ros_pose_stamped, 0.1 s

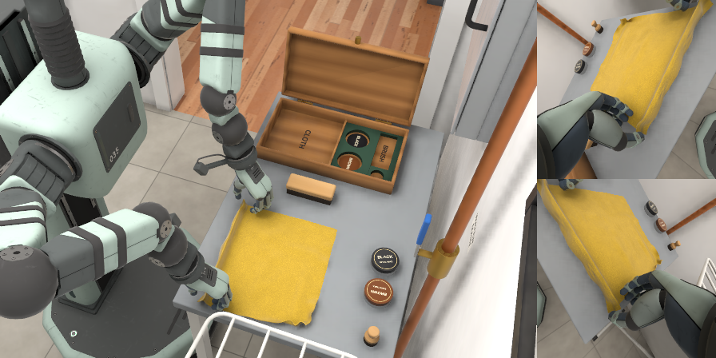R 378 -187 32, -25 -5 -97, 94 24 -26, 31, tips 13 17 104, 18 61 105, 3 60 105, -10 61 102. L 375 46 34, -27 7 -96, -93 24 28, 30, tips 12 -18 105, 18 -61 106, 4 -60 105, -10 -61 102. Base. Camera 659 -640 1049, -20 59 -78, 94 33 1
right_pose: {position: {x: 0.3781, y: -0.1872, z: 0.0324}, orientation: {x: -0.608, y: -0.783, z: 0.098, w: 0.085}}
right_gripper: {position: 0.0307}
right_thumb: {thumb_x: 0.0127, thumb_y: 0.0173, thumb_z: 0.1044}
right_index: {index_x: 0.0179, index_y: 0.0609, index_z: 0.1052}
right_middle: {middle_x: 0.0034, middle_y: 0.0603, middle_z: 0.1051}
right_ring: {ring_x: -0.0104, ring_y: 0.0605, ring_z: 0.1023}
left_pose: {position: {x: 0.3753, y: 0.0461, z: 0.0342}, orientation: {x: 0.606, y: -0.783, z: -0.110, w: 0.086}}
left_gripper: {position: 0.0302}
left_thumb: {thumb_x: 0.0125, thumb_y: -0.0178, thumb_z: 0.1047}
left_index: {index_x: 0.0180, index_y: -0.0608, index_z: 0.1057}
left_middle: {middle_x: 0.0035, middle_y: -0.0604, middle_z: 0.1052}
left_ring: {ring_x: -0.0105, ring_y: -0.0608, ring_z: 0.1022}
base: {forward: 0.0000, left: 0.0000, turn_left: 0.000}

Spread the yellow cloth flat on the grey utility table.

right_pose: {position: {x: 0.3804, y: -0.1913, z: 0.0529}, orientation: {x: -0.611, y: -0.775, z: 0.118, w: 0.111}}
right_gripper: {position: 0.0297}
right_thumb: {thumb_x: 0.0127, thumb_y: 0.0183, thumb_z: 0.1043}
right_index: {index_x: 0.0178, index_y: 0.0607, index_z: 0.1048}
right_middle: {middle_x: 0.0034, middle_y: 0.0604, middle_z: 0.1050}
right_ring: {ring_x: -0.0104, ring_y: 0.0606, ring_z: 0.1023}
left_pose: {position: {x: 0.3775, y: 0.0514, z: 0.0549}, orientation: {x: 0.606, y: -0.777, z: -0.128, w: 0.112}}
left_gripper: {position: 0.0303}
left_thumb: {thumb_x: 0.0125, thumb_y: -0.0180, thumb_z: 0.1045}
left_middle: {middle_x: 0.0036, middle_y: -0.0611, middle_z: 0.1051}
left_ring: {ring_x: -0.0108, ring_y: -0.0607, ring_z: 0.1025}
